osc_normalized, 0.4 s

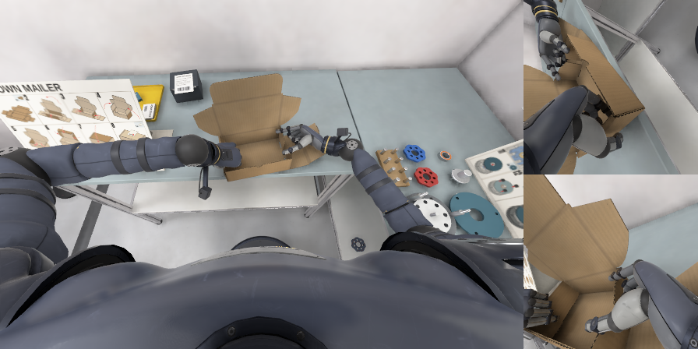R 496 -97 914, -15 93 -33, 98 18 5, 53, tips 27 1 126, 21 94 128, 7 45 65, -10 41 58, -22 41 53. L 425 109 895, 36 32 -88, -20 94 26, 17, tips 16 -25 123, 15 -70 125, 6 -44 71, -10 -40 64, -21 -39 58. Base. Head -2 64. Camera 109 -3 1450, 44 -2 -90, -4 -100 0

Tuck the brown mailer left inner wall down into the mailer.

[0.000, 0.000, 0.000, 0.000, 0.000, 0.000, -0.09, 0.000, 0.000, 0.000, 0.000, 0.000, 0.000, 0.000, 0.000, 0.000, 0.000, 0.000, 0.000, 0.000, 0.000, 0.000, -0.005, 0.028, 0.003, -0.036, -0.004, 0.009, 1.00, 0.000, -0.021, -0.001, 0.003, 0.019, -0.003, 0.000, 0.000, 0.000, 0.000, 0.001, -0.006, -0.002, 0.000, -0.006, 0.000, 0.000, 0.000, 0.000, 0.000]
